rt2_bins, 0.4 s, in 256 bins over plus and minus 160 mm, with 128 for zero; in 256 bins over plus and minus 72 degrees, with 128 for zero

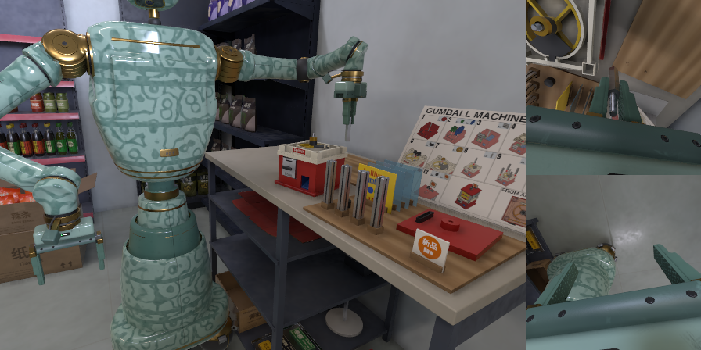R 359 -293 706, 0 0 -100, 0 -100 0, 110. L 405 517 1032, 4 0 -100, -15 99 0, 15. Base. Camera 1113 -237 1143, -82 50 -29, 52 86 3

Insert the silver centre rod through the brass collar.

0 128 128 128 128 128 128 0 114 65 158 128 131 166 254 128 128 128
